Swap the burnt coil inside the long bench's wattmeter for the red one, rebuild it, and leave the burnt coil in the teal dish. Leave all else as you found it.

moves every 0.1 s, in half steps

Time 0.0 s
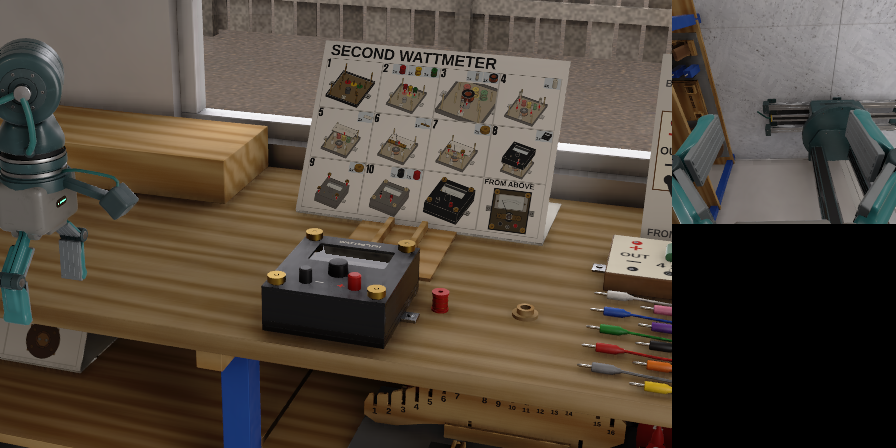C522 R431623508500600500471500404096e407570504

hold
B500504500
B500513502
B500526503
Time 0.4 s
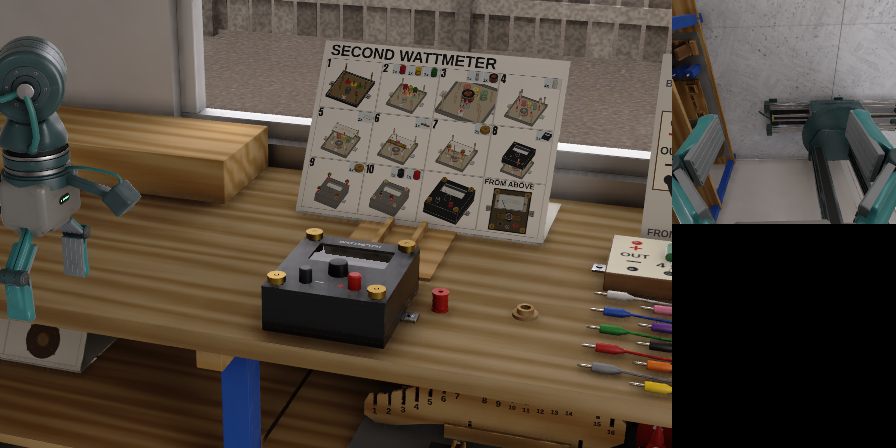C522 R432623512500600500471500404096e407570506

B501539505
B501550506
B501558507
B502563507
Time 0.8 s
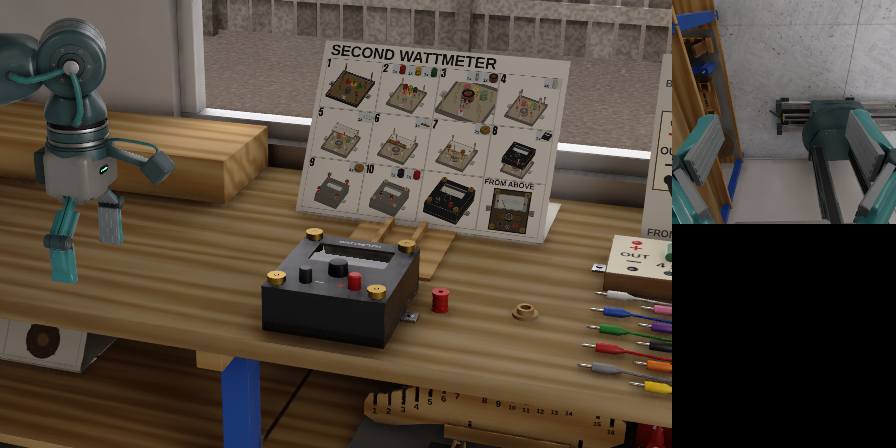C522 R437623532500600500473500404096e413570527

B502566508
B502566508
B503563508
B503557507
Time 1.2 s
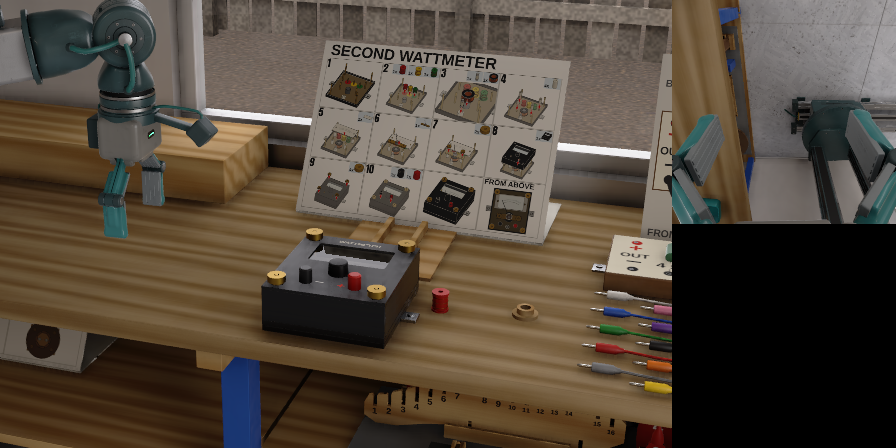C522 R445623566500600500475500403096e420570557

B503549506
B503538504
B501520503
hold
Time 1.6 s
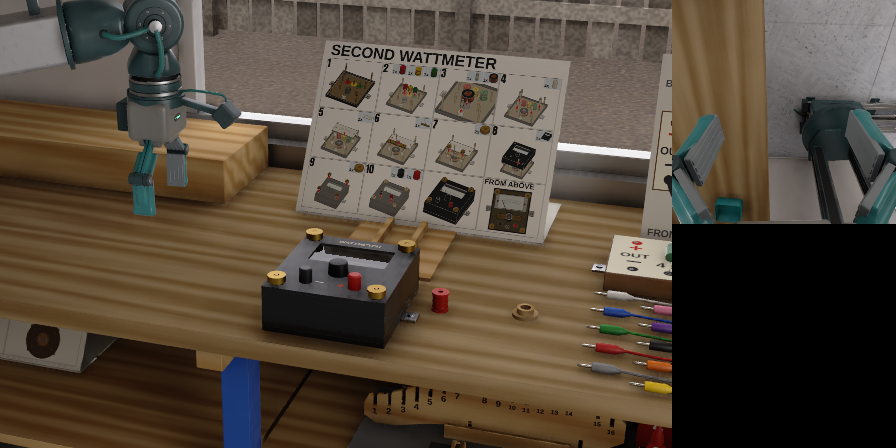C522 R449623581500600499476499403096e425570575

hold
hold
hold
hold
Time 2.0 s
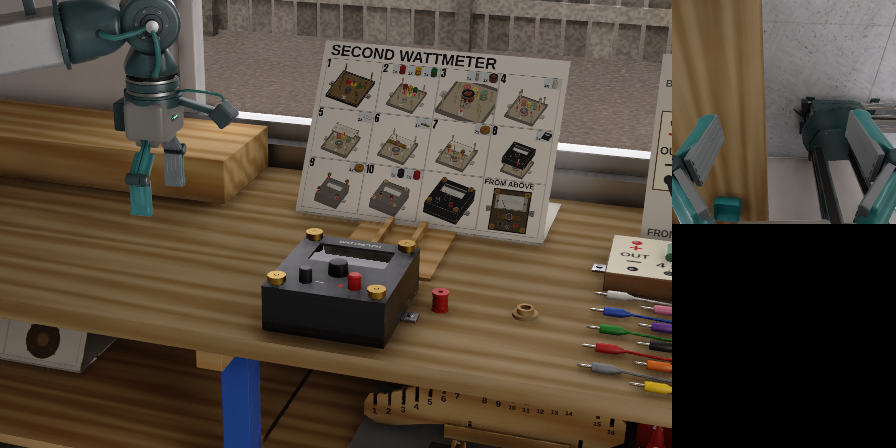C522 R449623580500600500476500403096e425570574

hold
hold
hold
hold
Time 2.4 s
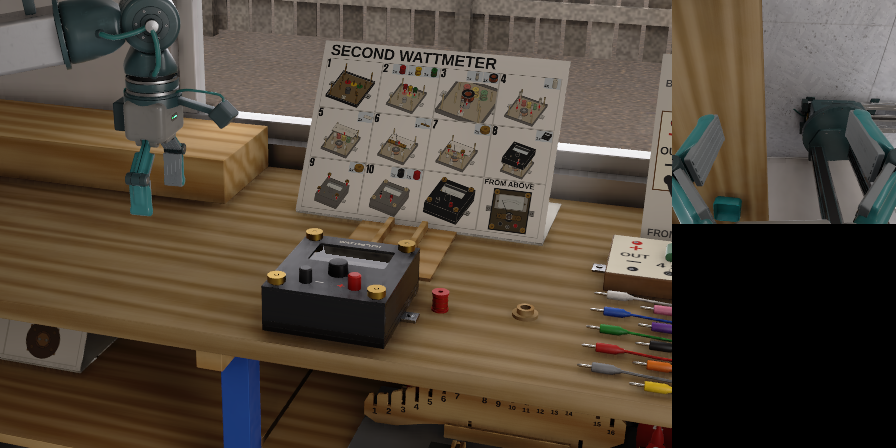C522 R449623580500600500476500403096e425570574

R528500501500466500500
R561500503500432500500
R606500503500406500500
R637502507500398500500
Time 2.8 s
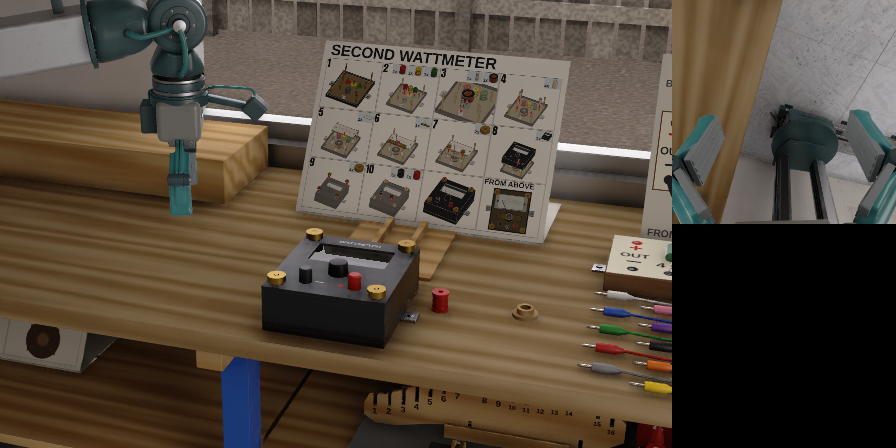C522 R459623580500600500513500401096e433569575

R660502507500396500500
R667506506500394500500
R665518504500394500500
R653534506500394500500
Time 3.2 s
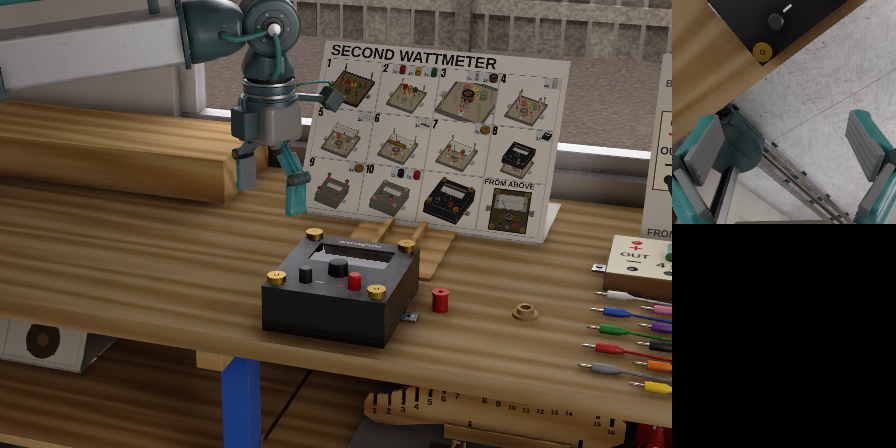C522 R487625581499600500567500426096e459570576

R619554505500396500500
R576562504500400497500
R538548502500428497500
R514526500
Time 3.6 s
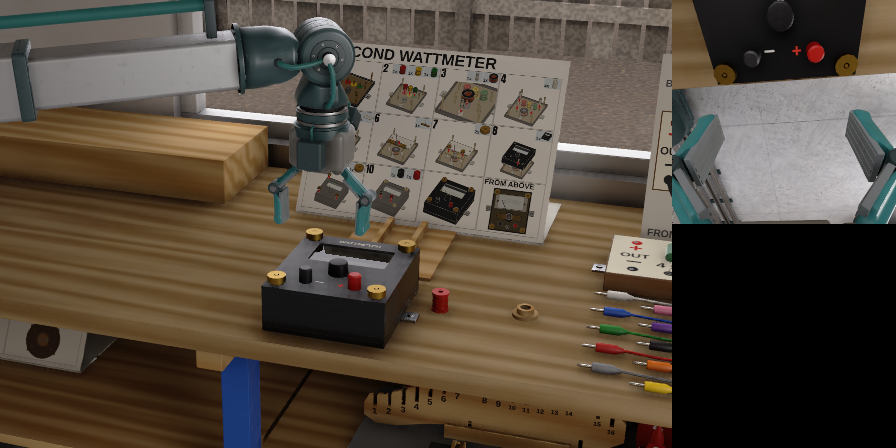C522 R500633582500600500594500466096e475578577

hold
R500502500500498500500
hold
hold
R506500509500544500500
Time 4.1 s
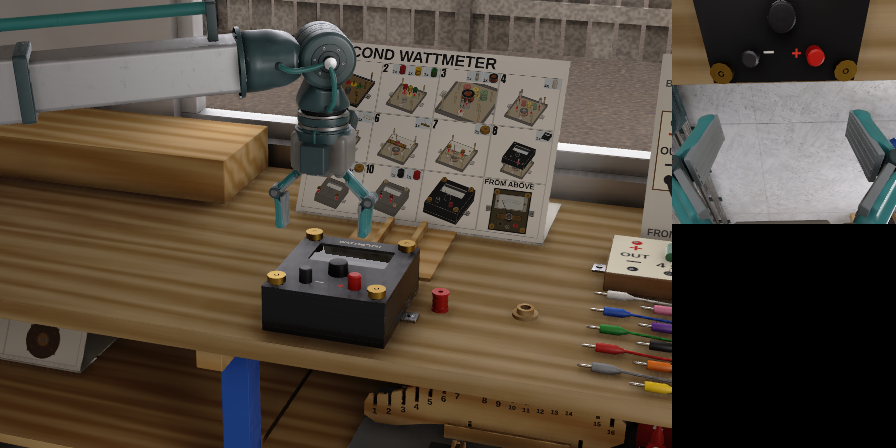C522 R500634582500600500596500471096e476579577

R514500517500586500500
R525500529500622500500
R530500537500632500460
R539500546500636500460
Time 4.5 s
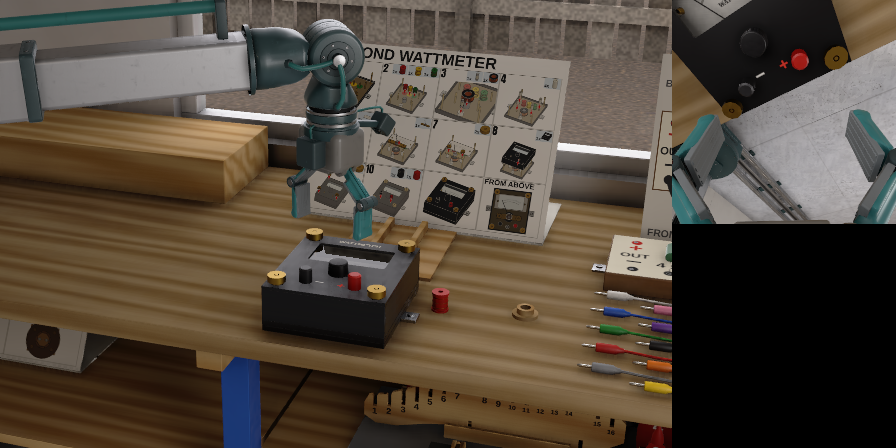C522 R503634586500600500565500424096e479579581

R544500555500636500460
R550500560500636500460
R553500563500636500462
R553502566500636500500
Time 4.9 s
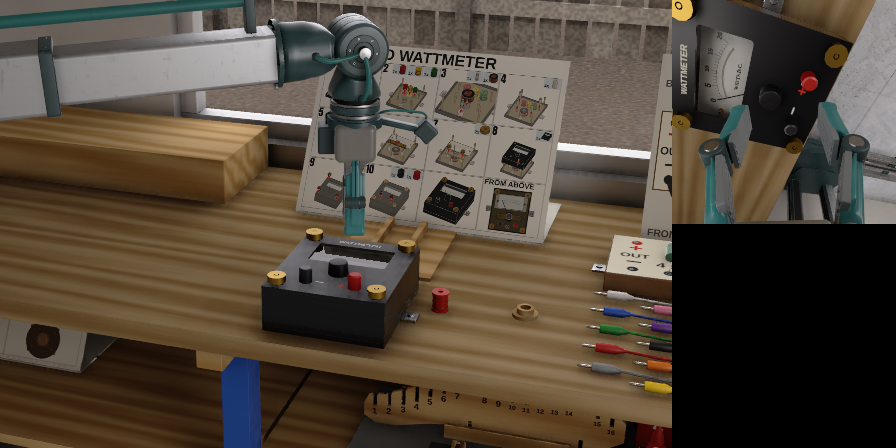C522 R511634595500600500493500400048e487578590

R555504566500636500500
R555508566500636500500
R555514566501636499500
R551520565501636499500
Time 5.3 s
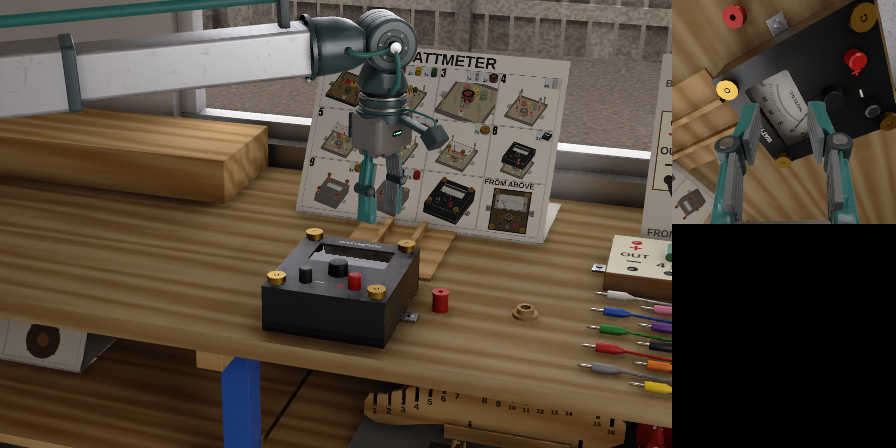C522 R520635607500600500425500434039e496579600

R548528559500636500500
R541538552500636500500
R535546542500636500500
R522548529500636500500
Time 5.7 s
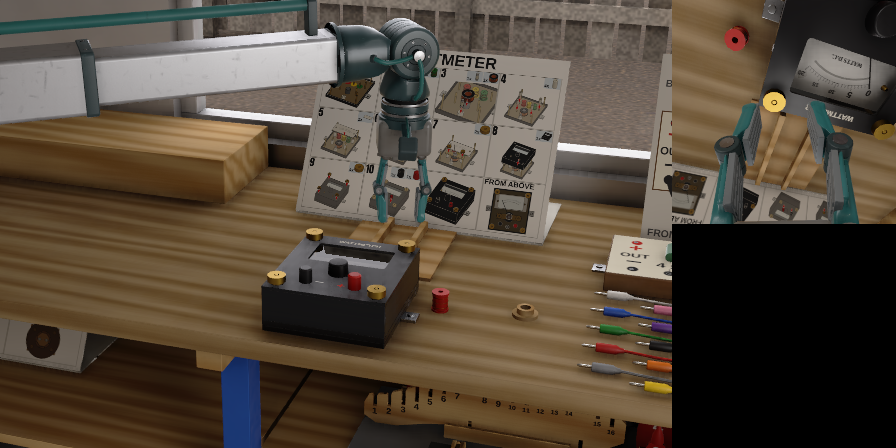C522 R527641616500600500400500506039e504585608

R512546516500636500500
R507544507500636500500
R503542503499628499500
R501534501499592499500
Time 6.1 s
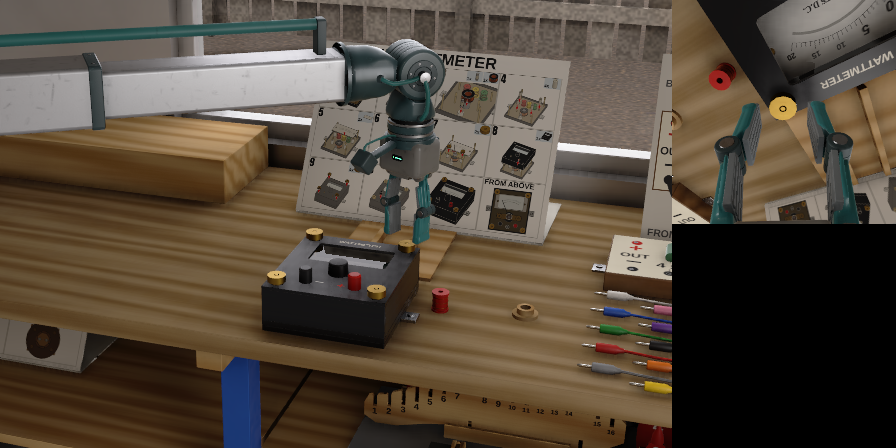C522 R529647618500600500426500568039e506591610

R500524500500550500500
R499512499
hold
R500502500
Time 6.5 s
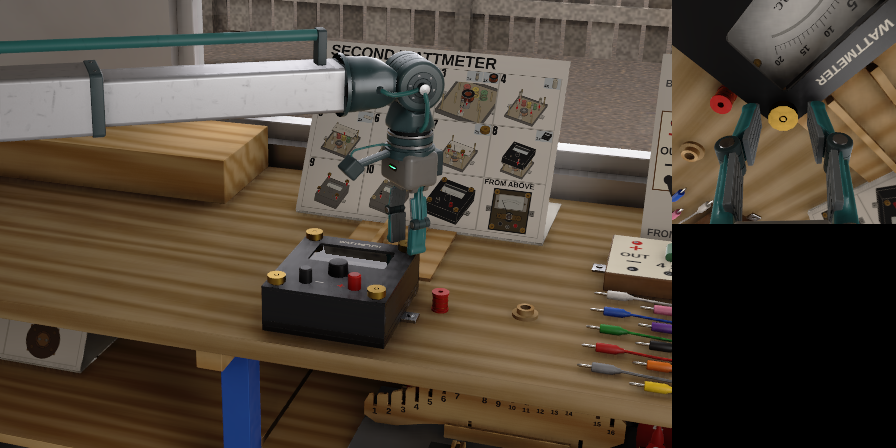C522 R529651618500600500451500587039e506594610

hold
hold
R501502499
R501502499500500500474
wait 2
